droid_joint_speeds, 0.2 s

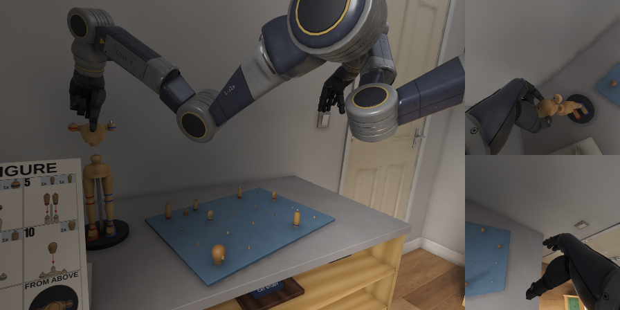R joints -61 67 51 103 -55 -97 -20, 507 -64 369, 0 0 -100, 100 0 0, 96, tips 15 -12 123, 21 106 124, 4 106 125, -13 107 122, -28 104 102. L joints 38 64 28 65 -12 -98 -47, 448 635 307, -18 8 -98, -94 -31 15, 21, tips 15 -22 124, 15 -72 125, 7 -45 65, -10 -42 58, -21 -41 53. Torso joints 733. Base. Camera -250 414 394, 95 -20 -22, -19 -98 4

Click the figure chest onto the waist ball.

[0.00, 0.00, 0.00, 0.00, 0.00, 0.00, 0.00, 0.00, 0.000, 0.000, 0.000, 0.000, 0.000, 0.000, 0.000, 0.000, 0.000, 0.000, 0.000, 0.000, 0.000, 0.000, 0.000, 0.00, 0.00, 0.00, 0.00, 0.00, 0.00, 0.00, 0.93, 0.000, 0.000, 0.000, 0.005, 0.002, 0.000, 0.000, -0.001, -0.005, -0.002, -0.002, -0.005, -0.001, -0.002, -0.006, 0.000, 0.000, 0.000, 0.00]
